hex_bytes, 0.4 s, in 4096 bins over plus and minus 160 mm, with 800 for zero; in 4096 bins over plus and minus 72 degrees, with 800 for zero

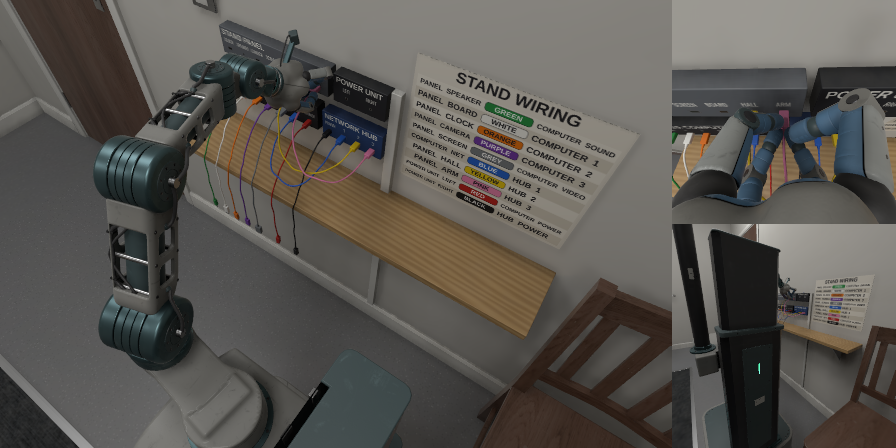R -62 645 887, 42 60 68, 33 59 -74, 8, tips 0 -13 157, 21 0 125, 0 14 160, -15 0 160. Base. Camera 1693, 0 80 61, 100 0 0

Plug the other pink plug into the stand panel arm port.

7C87FD7CA800800800FFF8008008008008008008008008008008008008008007FF
